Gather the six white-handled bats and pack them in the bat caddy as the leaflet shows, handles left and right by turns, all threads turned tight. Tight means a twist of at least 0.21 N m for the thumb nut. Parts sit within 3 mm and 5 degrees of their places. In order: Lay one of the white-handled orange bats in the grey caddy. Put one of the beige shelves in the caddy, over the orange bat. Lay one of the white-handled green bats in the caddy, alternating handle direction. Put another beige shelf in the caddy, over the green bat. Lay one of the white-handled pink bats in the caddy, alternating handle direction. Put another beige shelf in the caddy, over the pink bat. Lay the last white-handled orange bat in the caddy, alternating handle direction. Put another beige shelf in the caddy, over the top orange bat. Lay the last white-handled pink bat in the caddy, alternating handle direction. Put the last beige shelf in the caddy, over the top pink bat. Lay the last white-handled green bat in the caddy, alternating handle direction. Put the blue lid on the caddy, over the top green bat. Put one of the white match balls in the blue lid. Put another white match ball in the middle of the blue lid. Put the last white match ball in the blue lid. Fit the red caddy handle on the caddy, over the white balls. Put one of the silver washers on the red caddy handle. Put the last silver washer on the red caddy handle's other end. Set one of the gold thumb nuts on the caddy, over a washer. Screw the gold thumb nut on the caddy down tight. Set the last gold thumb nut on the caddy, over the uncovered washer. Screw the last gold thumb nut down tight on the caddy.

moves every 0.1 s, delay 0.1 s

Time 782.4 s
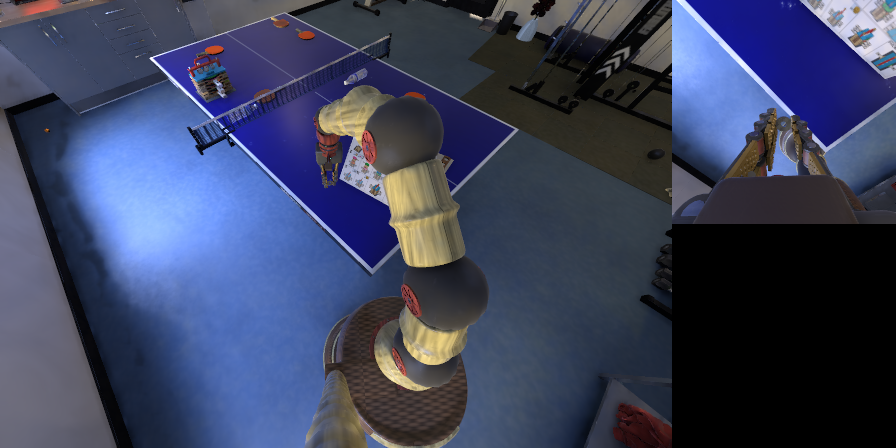C560 R494681401500600500600500505022e526558315 E497560

B498520478
B498512487
hold
B501503499
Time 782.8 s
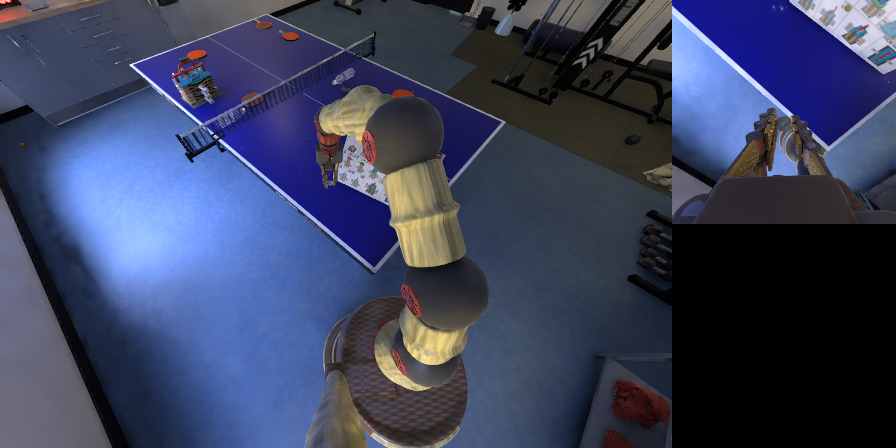C561 R494681401500600500600500505022e526558314 E497560

B503507499
B504512497
B505517496
B506522495
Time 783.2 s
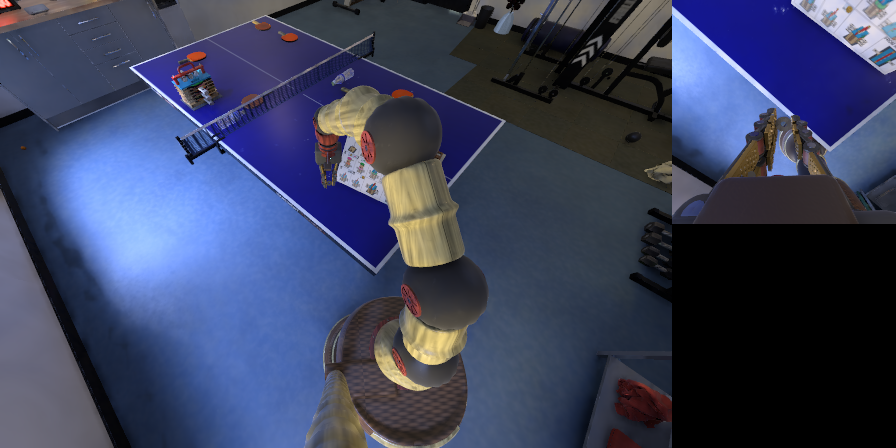C560 R492681401500600500600500505022e524558314 E497560

B508527494
B509531493
B511535491
B512540490
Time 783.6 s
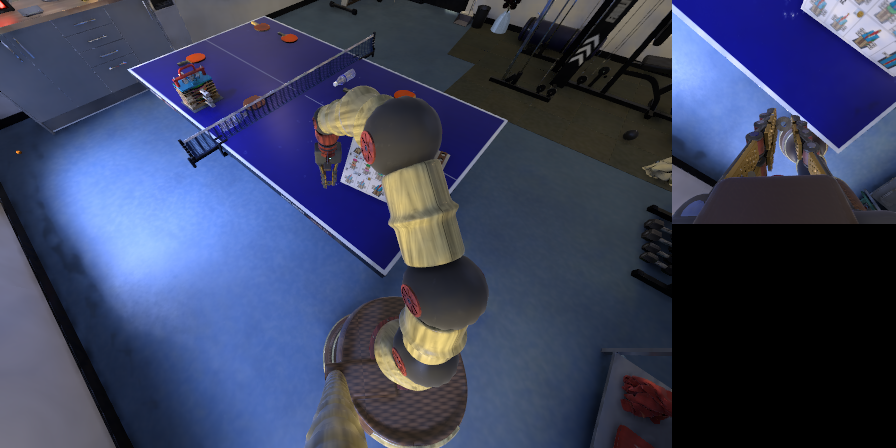C560 R493681401500600500600500505022e525558314 E497560

B513544490
B514548489
B515551488
B517555487
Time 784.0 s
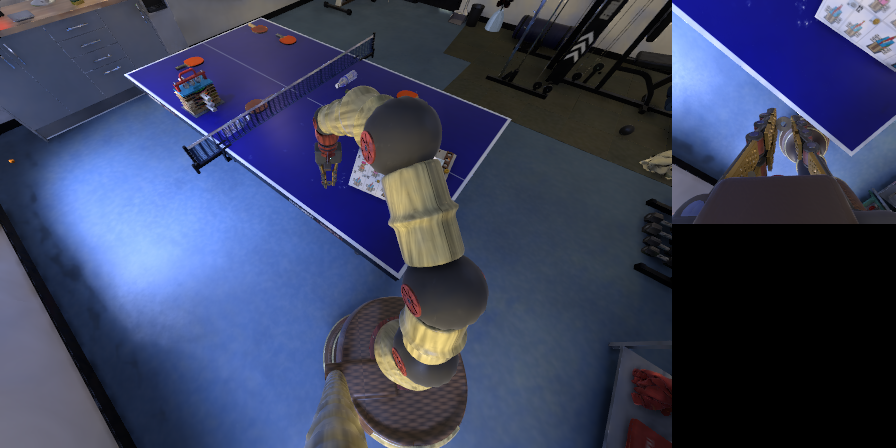C561 R493681401500600500600500505022e526558314 E497560

B518558486
B518560485
B519563485
B520565484
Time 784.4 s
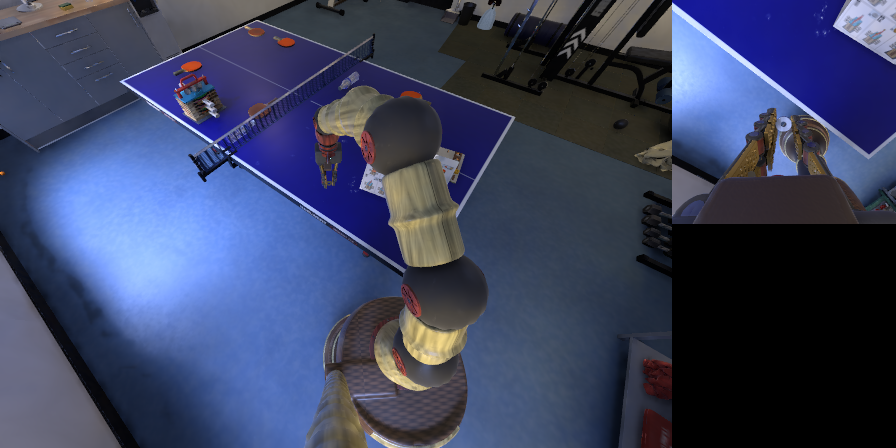C561 R493681401500600500600500505022e527558314 E497560

B520567484
B521569483
B522570483
B522571483
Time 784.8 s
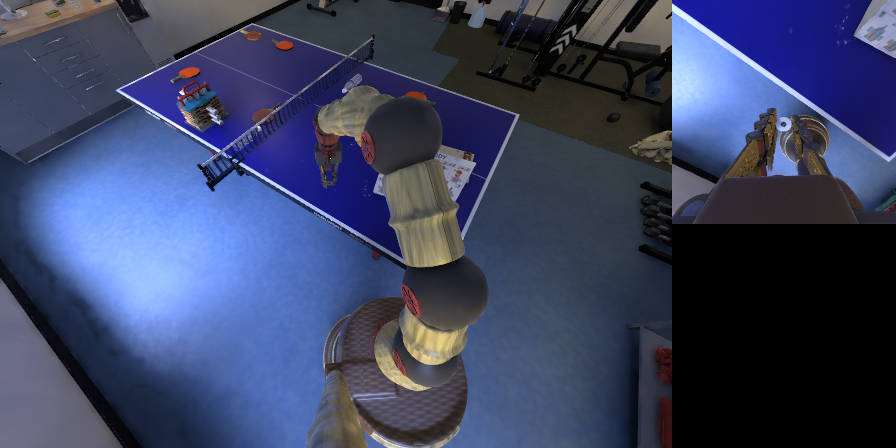C560 R493681401500600500600500505022e527558314 E497560

B522572483
B522572483
B522572483
B522572482
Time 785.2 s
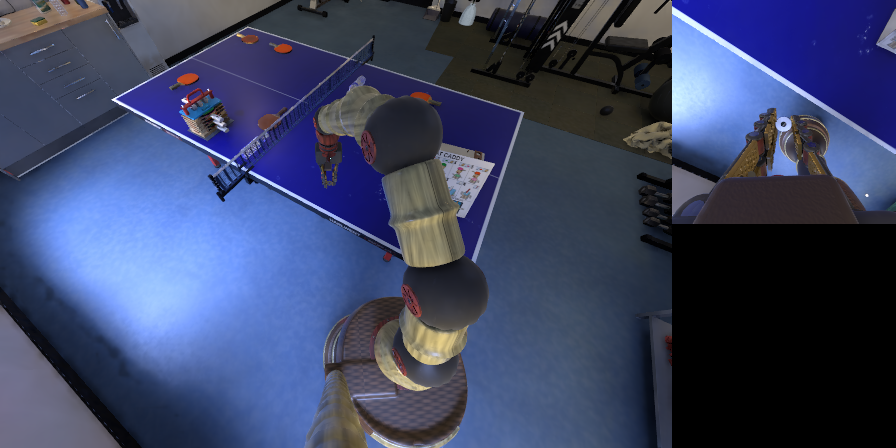C561 R493681401500600500600500505022e528558313 E497560

B522571482
B521570483
B521569484
B520568484
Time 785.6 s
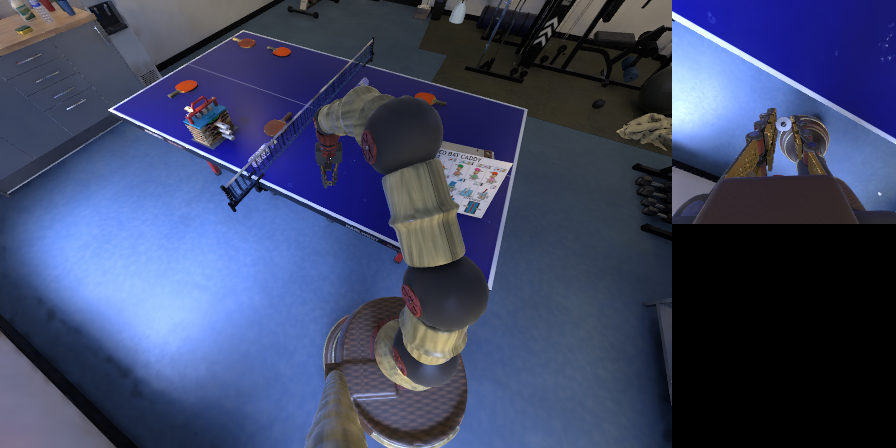C561 R493681401500600500600500505022e528558313 E497560

B520566484
B519563485
R502498499 B518560486
B517558486
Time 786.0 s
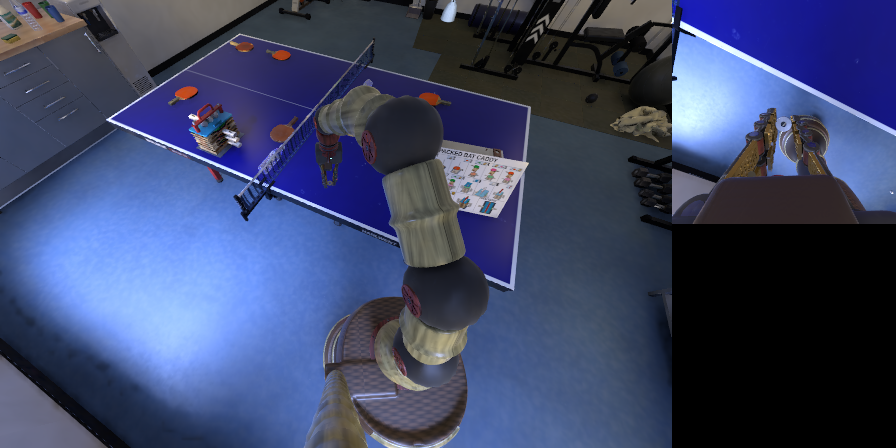C561 R494681400500600500600500505022e528558313 E497560

B517555487
B516551488
B514547488
B513544489
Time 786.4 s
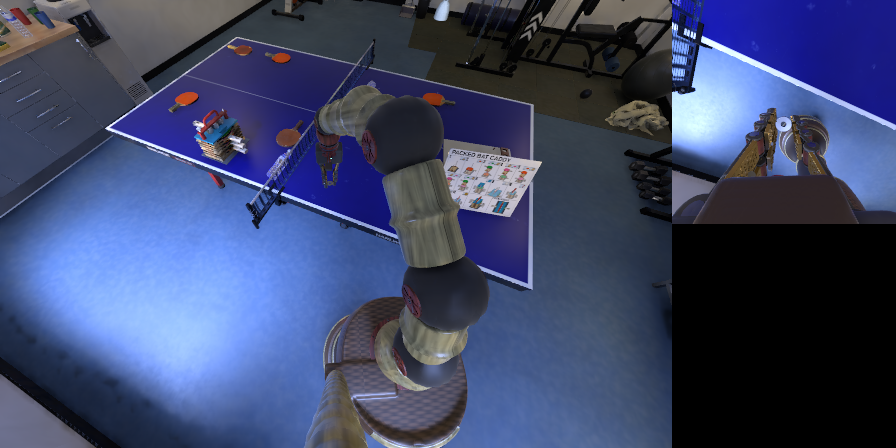C561 R494681400500600500600500505022e528558313 E497560

B512540490
B511536491
B509532493
B508527494
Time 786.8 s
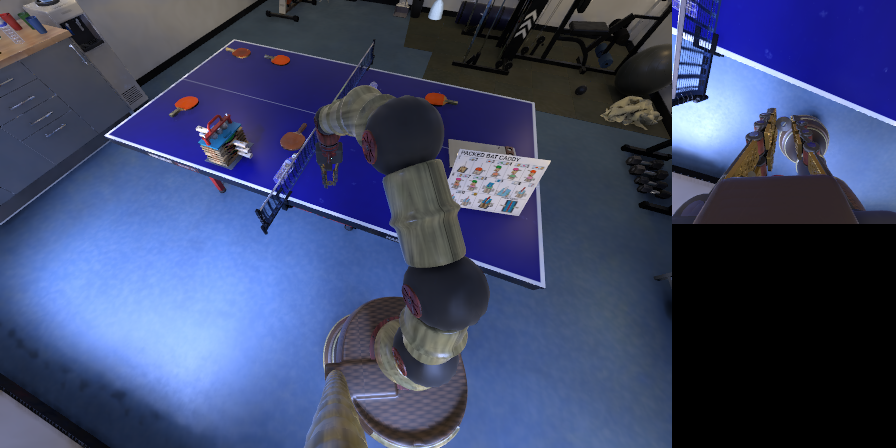C561 R494681400500600500600500505022e527557314 E497560

B507522495
B505518496
B503513497
B502508498
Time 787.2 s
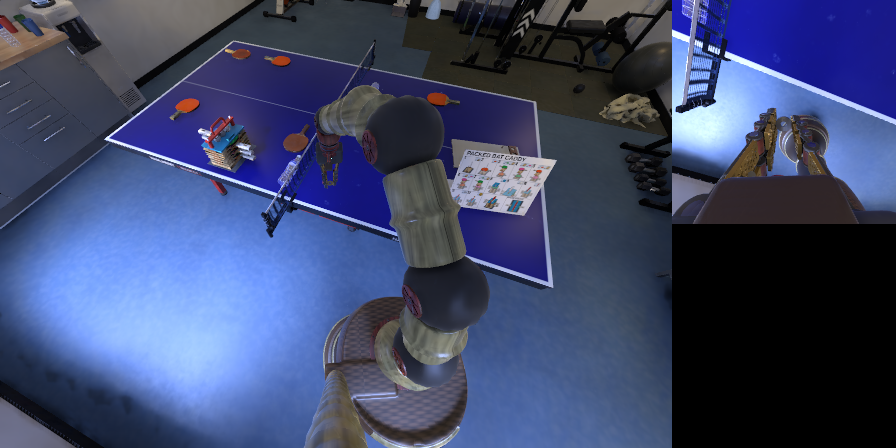C561 R494681400500600500600500505022e526557314 E497560

hold
hold
hold
B500501500
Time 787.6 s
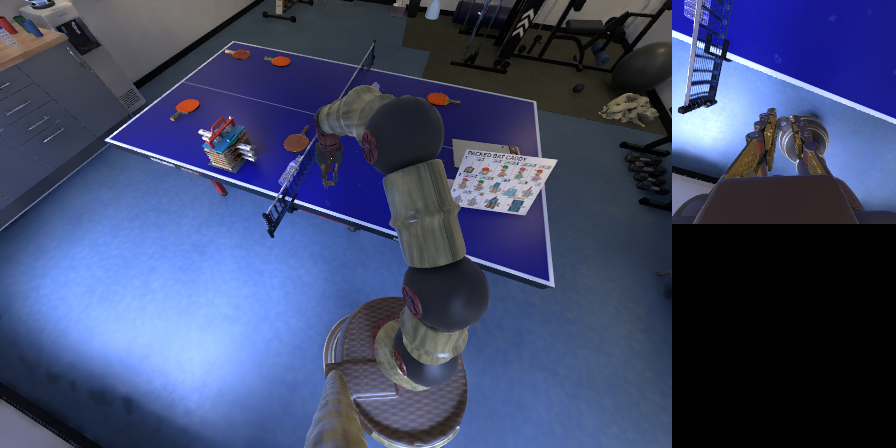C561 R494681400500600500600500505022e525558314 E497560

B501504499
B503509498
B505514496
B506518495
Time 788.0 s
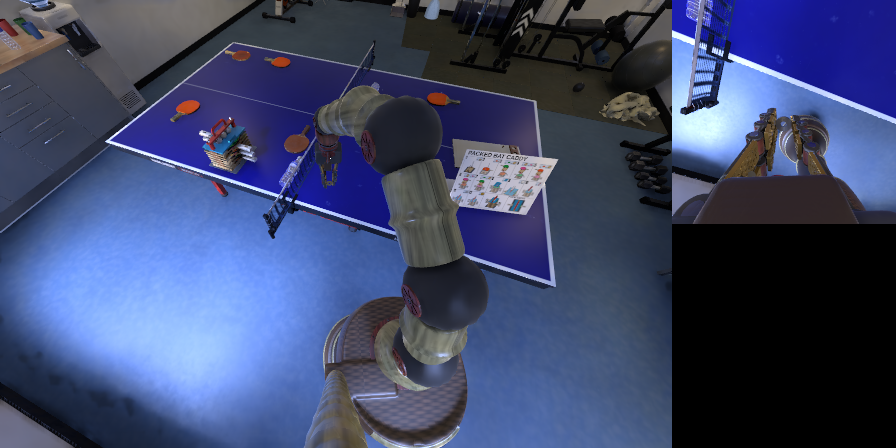C560 R493681401500600500600500505022e524558315 E497560

B507523494
B509528493
B511532492
B512536491
